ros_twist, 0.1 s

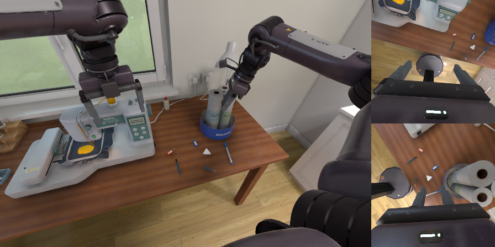R 524 -414 283, 17 29 -94, 81 -59 -4, 37. L 511 -22 388, 0 0 -100, 0 -100 0, 110. Camera 129 -40 659, 66 -32 -68, -44 -90 0

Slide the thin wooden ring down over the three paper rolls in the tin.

right_twist: {linear: {x: -0.005, y: 0.003, z: -0.003}, angular: {x: 0.00, y: 0.00, z: 0.00}}
right_gripper: {position: 0.050}
left_twist: {linear: {x: 0.006, y: 0.002, z: -0.004}, angular: {x: 0.00, y: 0.00, z: 0.00}}
left_gripper: {position: 0.110}
